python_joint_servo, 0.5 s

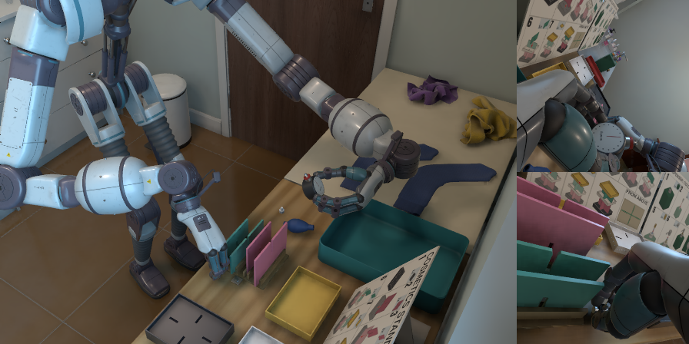R joints 32 36 -32 118 -1 -79 59, 627 -222 750, 9 -3 -99, 95 -29 10, 6, tips 22 44 154, 34 71 155, 9 72 155. L joints 65 19 -29 54 113 -93 10, 735 53 912, -76 -64 -1, -62 74 26, 47, tips 22 -23 153, 29 -93 155, 6 -89 154. Torso joints 479. Camera 1277 -725 1769, -53 54 -65, 72 70 0
right.servo_j([0.553, 0.632, -0.562, 2.053, -0.009, -1.384, 1.026])
right.gripper.move(0.006)
right.move_thumb(0.022, 0.044, 0.154)
right.move_index(0.034, 0.071, 0.155)
right.move_middle(0.009, 0.072, 0.155)
left.servo_j([1.141, 0.327, -0.509, 0.945, 1.972, -1.618, 0.171])
left.gripper.move(0.047)
left.move_thumb(0.022, -0.023, 0.153)
left.move_index(0.029, -0.093, 0.155)
left.move_middle(0.006, -0.089, 0.154)
torso.move(0.479)

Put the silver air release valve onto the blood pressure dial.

right.servo_j([0.572, 0.654, -0.557, 2.096, 0.021, -1.425, 1.026])
right.gripper.move(0.000)
right.move_thumb(0.023, 0.059, 0.149)
right.move_index(0.032, 0.064, 0.153)
right.move_middle(0.009, 0.065, 0.152)
left.servo_j([1.141, 0.329, -0.508, 0.952, 1.973, -1.617, 0.175])
left.gripper.move(0.033)
left.move_thumb(0.023, -0.061, 0.142)
left.move_index(0.030, -0.067, 0.149)
left.move_middle(0.007, -0.077, 0.150)
torso.move(0.478)
